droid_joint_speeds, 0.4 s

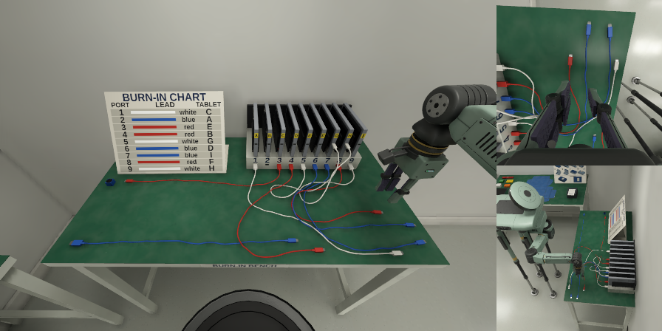R joints 99 108 -83 97 107 -94 89, 569 -377 944, 0 -2 -100, -100 -3 0, 29. Torso joints 618. Base. Head 0 43. Camera 238 0 1352, 73 0 -69, 0 -100 0

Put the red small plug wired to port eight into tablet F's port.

[-0.18, -0.20, -0.33, -0.24, -0.18, 0.23, 0.30, 0.76, 0.000, 0.000, 0.000, 0.000, 0.00, 0.00]
